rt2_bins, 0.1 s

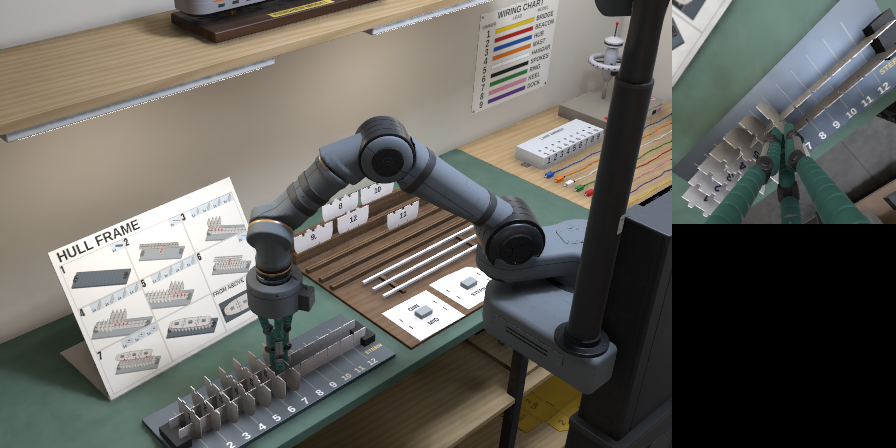R 372 477 63, 0 -2 -100, 0 -100 2, 5. Base. Camera -621 1197 1125, 64 -56 -53, -65 -76 1

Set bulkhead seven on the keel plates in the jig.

0 128 129 128 128 128 128 220 128 128 128
